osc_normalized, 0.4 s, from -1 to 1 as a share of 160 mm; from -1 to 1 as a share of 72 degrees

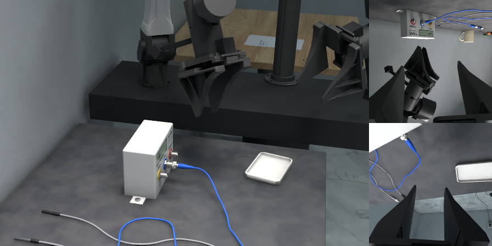R 355 -120 141, 33 31 -89, -82 56 -11, 40. L 248 73 158, 56 -75 -35, 77 63 -10, 75. Camera 1275 49 564, -88 -20 -44, -23 97 1

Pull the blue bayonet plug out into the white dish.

[0.177, -0.030, -0.327, -0.355, -0.007, 0.246, -0.07, 0.000, 0.000, 0.000, 0.000, 0.000, 0.000, -1.00]
